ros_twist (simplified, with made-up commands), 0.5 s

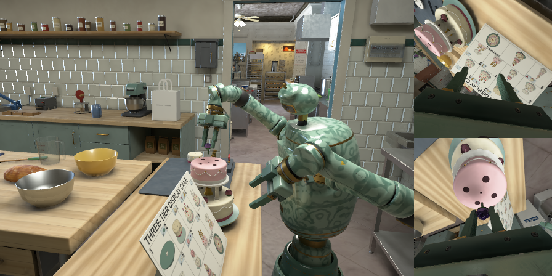R 492 103 319, 16 36 -92, -91 41 0, 27. L 358 433 271, 59 -42 -69, 9 88 -46, 65. Base. Camera 489 1197 637, 1 -97 -26, -100 -1 1

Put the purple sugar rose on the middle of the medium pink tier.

right_twist: {linear: {x: -0.006, y: 0.004, z: -0.017}, angular: {x: 0.00, y: 0.00, z: 0.00}}
right_gripper: {position: 0.000}
left_twist: {linear: {x: 0.000, y: 0.000, z: 0.000}, angular: {x: 0.00, y: 0.00, z: 0.00}}
left_gripper: {position: 0.065}
cmd_vel: {linear: {x: 0.000, y: 0.000}, angular: {z: 0.000}}
